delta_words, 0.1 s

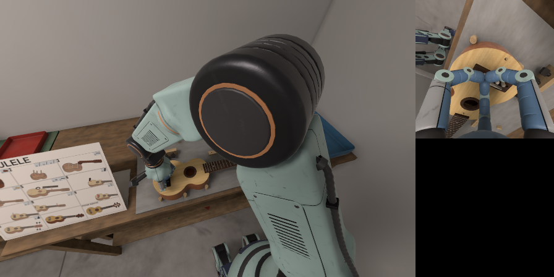R -175 578 261, -1 100 0, -26 -1 97, 2, tips 0 -9 133, 8 4 133, -8 4 133. Base. Camera 667, 0 77 64, 100 0 0

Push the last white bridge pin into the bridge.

R down 4 close 2t500502499i497498498m504497496
